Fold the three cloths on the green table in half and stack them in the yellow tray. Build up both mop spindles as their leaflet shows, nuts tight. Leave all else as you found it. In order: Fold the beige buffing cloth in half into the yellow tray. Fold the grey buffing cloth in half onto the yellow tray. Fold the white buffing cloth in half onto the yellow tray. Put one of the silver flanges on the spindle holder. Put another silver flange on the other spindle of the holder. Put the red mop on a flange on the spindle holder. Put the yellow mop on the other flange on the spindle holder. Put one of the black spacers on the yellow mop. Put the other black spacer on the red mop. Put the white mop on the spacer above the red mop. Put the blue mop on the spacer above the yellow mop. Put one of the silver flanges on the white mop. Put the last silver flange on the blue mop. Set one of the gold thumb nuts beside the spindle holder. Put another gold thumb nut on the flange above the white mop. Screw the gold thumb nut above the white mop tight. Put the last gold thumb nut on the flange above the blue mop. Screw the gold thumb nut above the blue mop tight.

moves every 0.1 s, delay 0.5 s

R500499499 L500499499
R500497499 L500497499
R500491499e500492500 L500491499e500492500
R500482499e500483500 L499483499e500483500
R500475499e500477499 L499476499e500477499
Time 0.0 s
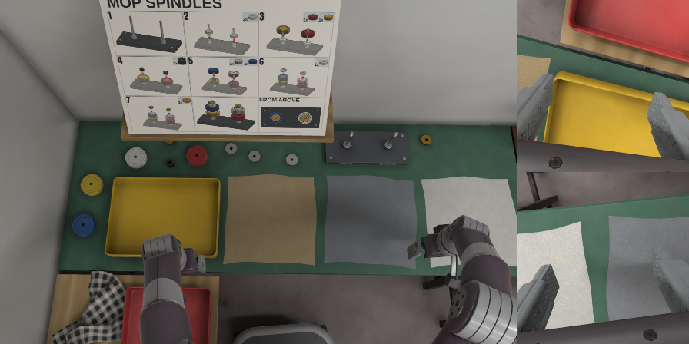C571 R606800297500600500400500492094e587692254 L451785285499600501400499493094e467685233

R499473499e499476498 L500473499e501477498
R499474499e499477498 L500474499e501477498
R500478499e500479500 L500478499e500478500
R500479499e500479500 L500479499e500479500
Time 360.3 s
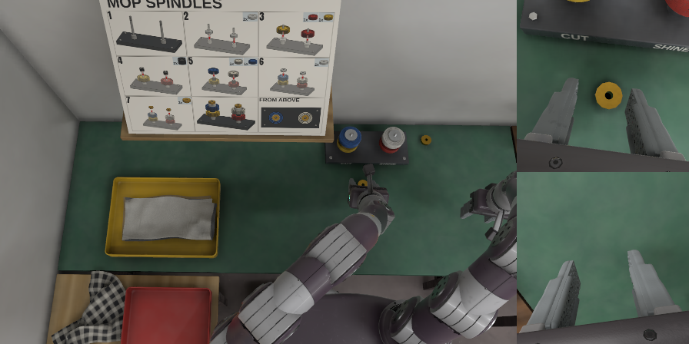C571 R635792320500600500402500519049e605687279 L570812347506580560600500491049e533715282

L454489482491489500500
L454491481491488499504
L453493481491487498500
L451495481491486498505
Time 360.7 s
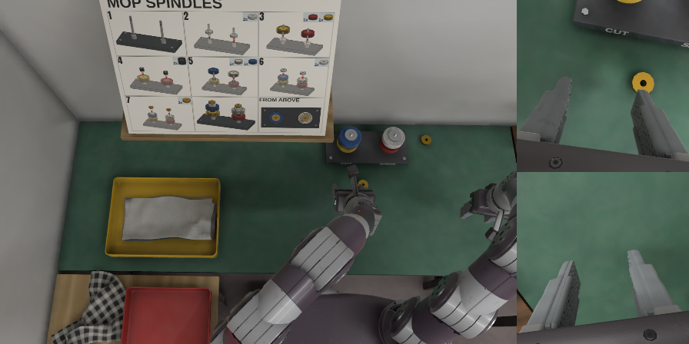C571 R635792320500600500402500519049e605687279 L555804340501584554600499501061e523703277

L451496480490486498500
L452496480490486498504
L453496481491486498500
L455496481492486498503
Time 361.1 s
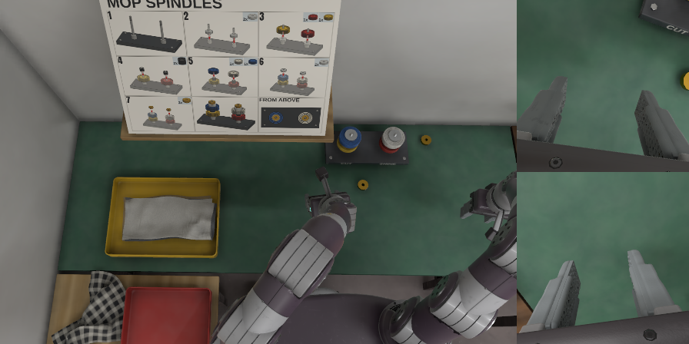C571 R635792320500600500402500519049e605687279 L538801334495590544599498515069e516696275

L458497482493485498500
L461497483493484498500
L464497485494484497500
L467498486496483497504
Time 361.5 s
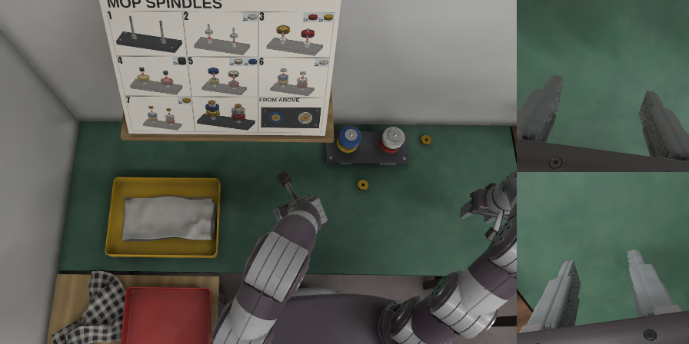C571 R635792320500600500402500519049e605687279 L516799325491595528593498536078e503688273

L470498487497483497500
L472498487497483497500
L472499487497482497500
L472499487497482497504
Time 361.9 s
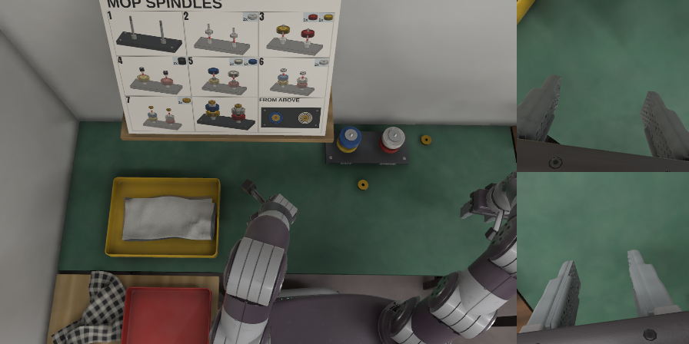C571 R635792320500600500402500519049e605687279 L501798319491598518584498554081e497686271

L473498488497482497500
L473498488497483497500
L473499488497483498500
L473499488497483498504
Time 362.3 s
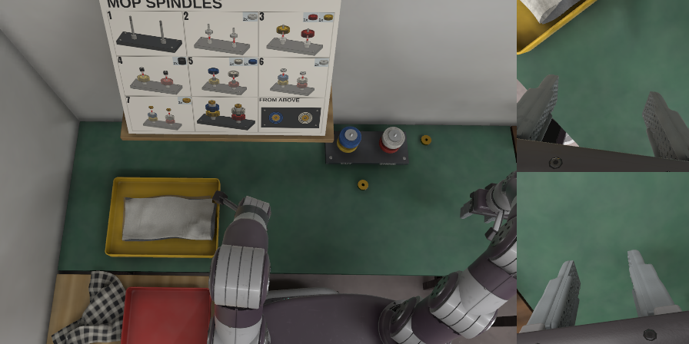C571 R635792320500600500402500519049e605687279 L489798314492599512569497572085e491684269

L475499489498484497500
L478499489498485497500
L481499491498487498500
L485499493498490499500
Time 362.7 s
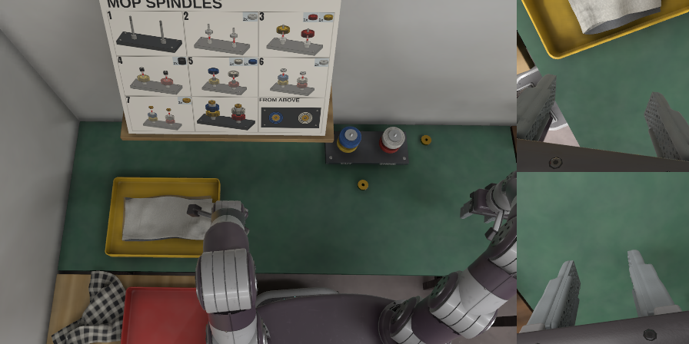C571 R635792320500600500402500519049e605687279 L478798309495600506549497587089e486683267

L490499495499494499500
L493499497499496500500
hold
hold
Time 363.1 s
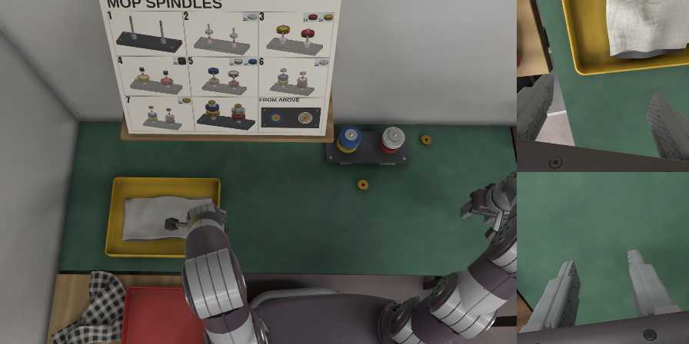C571 R635792320500600500402500519049e605687279 L468797305499600502528498596093e482683266

hold
hold
hold
R500498499 L500498499
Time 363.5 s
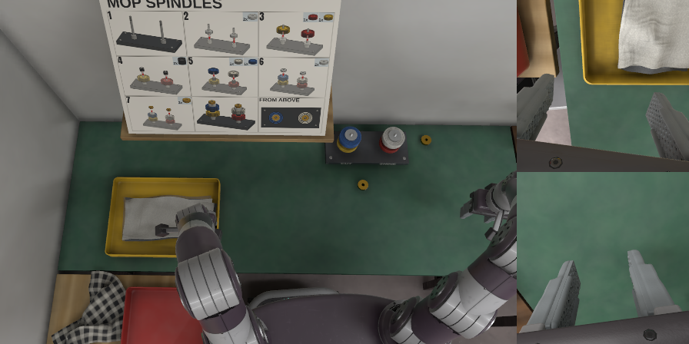C571 R635792320500600500402500519049e605687279 L465797304500600500519500598093e479683266

R500494499e500495500 L500495499e500495500
R500488499e500489500 L499489499e500489500
R499483499e500483501 L499483499e499483501
R499479499e500480500 L500479499e500479499
R500474499e499477498 L500474499e501477497
R500473499e498477498 L500473499e501477496
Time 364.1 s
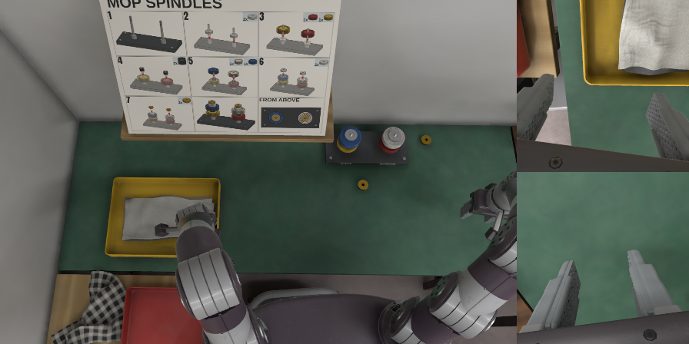C571 R635791320500600500402500519049e605686279 L465796304500600500519500598093e479683266

R500475499e499478499 L499476499e500478498
R499478500e500479500 L499479499e500479500
R499478500e500479500 L500479500e500479500
R500479499e500479500 L500479500e500479501
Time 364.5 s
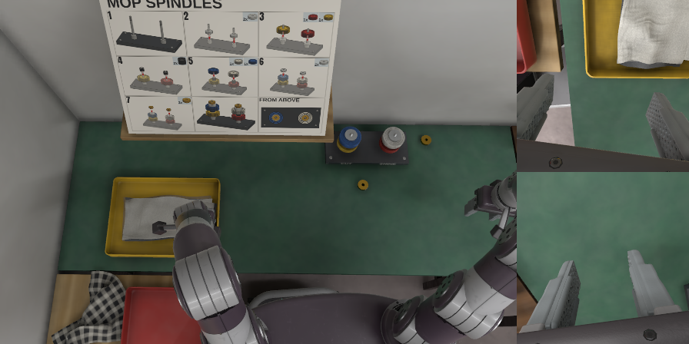C571 R635784320500600500402500519049e605681279 L465789304500600500519500598093e479677266

R500478499e500479500 L500479499e500479500
R500479499e500479501 L500479499e499479500
R499479499e500479501 L499478499e500478500
R500478499e500479500 L499478499e500478500
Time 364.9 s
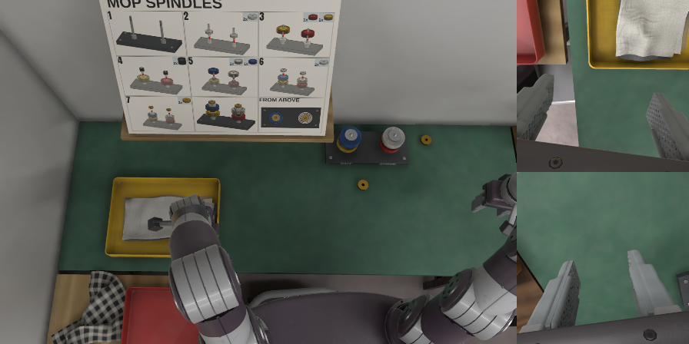C571 R634773320500600500402500519049e604669278 L464778304500600500519500598093e480666264

R500477499e500479500 L500478499e500479499
R500477499e500479500 L500478499e500479500
R499479499e500479500 L500479499e500479501
R499479499e500479500 L499479499e500479500
